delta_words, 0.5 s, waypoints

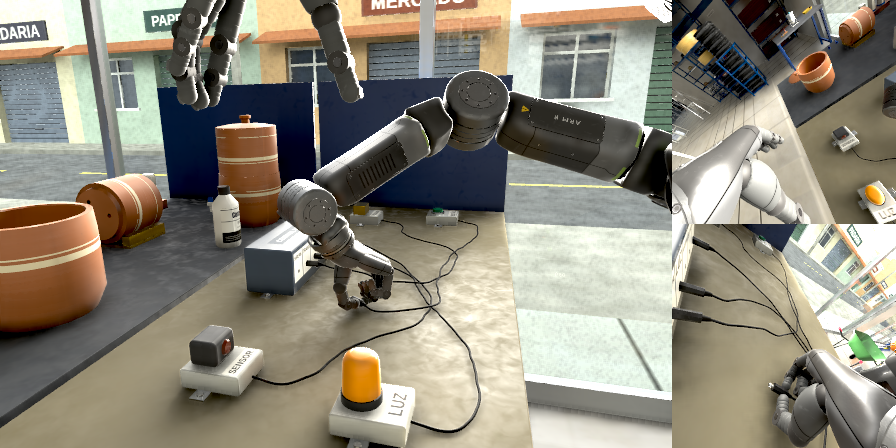R 35 350 737, 0 100 0, 84 0 54, 0, tips 18 35 105, 19 56 107, 7 44 71, -10 40 64, -21 40 57. L -47 -4 387, 0 100 0, 98 0 -22, 96, tips 15 12 123, 21 -106 124, 4 -106 125, -13 -107 122, -28 -104 102. Base. Camera 351, -1 26 96, 100 3 0

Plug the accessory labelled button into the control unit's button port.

R right 10 up 60 away 70 tipaway 2 ccw 13 tipright 1 close 1t501510495i501490496m500500495r500500495l501500497 L right 1 up 1 tipaway 0 B500500501
